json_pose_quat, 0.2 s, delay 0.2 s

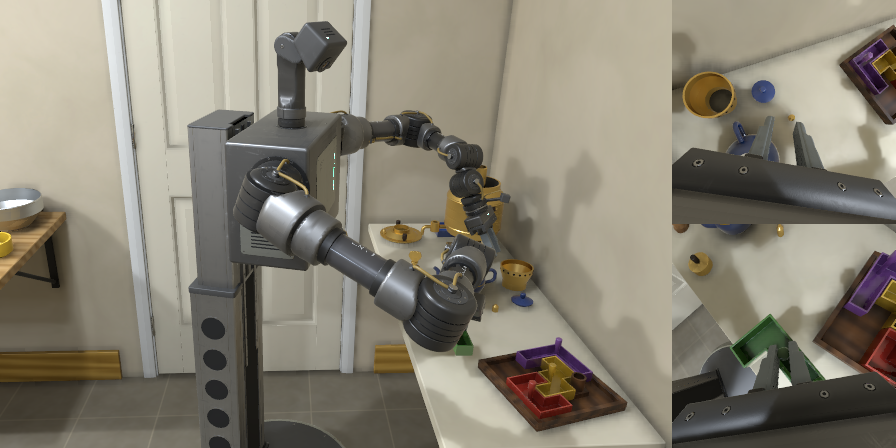R 468 -6 118, 12 49 -86, 97 -24 0, 15. L 560 330 171, 47 -16 -87, -33 -95 0, 28. Base. Camera 388 -1257 861, -17 91 -38, 98 19 3
{"right": {"position": [0.468, -0.006, 0.118], "rotation": [0.164, -0.760, -0.595, -0.207], "gripper": 0.015}, "left": {"position": [0.560, 0.330, 0.171], "rotation": [0.043, 0.953, -0.159, 0.255], "gripper": 0.028}, "base": [0.000, 0.000, 0.000]}

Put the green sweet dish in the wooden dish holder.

{"right": {"position": [0.548, -0.030, 0.150], "rotation": [0.133, -0.833, -0.487, -0.227], "gripper": 0.000}}
